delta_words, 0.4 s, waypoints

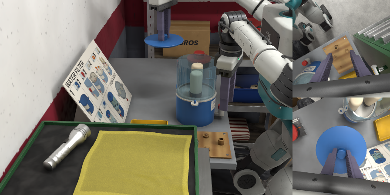R 57 469 1381, 0 100 0, -58 0 -81, 27. L 239 562 998, 0 100 0, -45 0 -89, 53. Base. Camera 1535, -1 47 88, 100 3 0

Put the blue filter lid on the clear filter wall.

R right 94 up 11 near 128 ccw 18 close 6 L right 0 B500500500
